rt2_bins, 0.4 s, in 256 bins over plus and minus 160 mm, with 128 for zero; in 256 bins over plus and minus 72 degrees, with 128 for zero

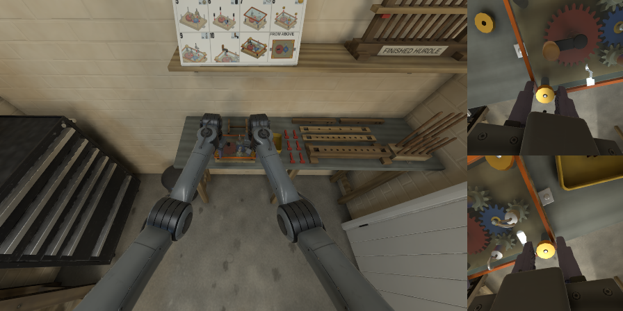R 675 -97 66, 0 -1 -100, -22 -98 1, 35. L 678 81 67, 0 -1 -100, -43 -90 1, 35. Base. Head 0 56. Camera 231 0 708, 56 0 -83, 0 -100 0

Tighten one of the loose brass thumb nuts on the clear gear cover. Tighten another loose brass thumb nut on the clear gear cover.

0 128 128 128 128 128 220 160 128 128 128 128 128 220 160 128 128 128 128 128
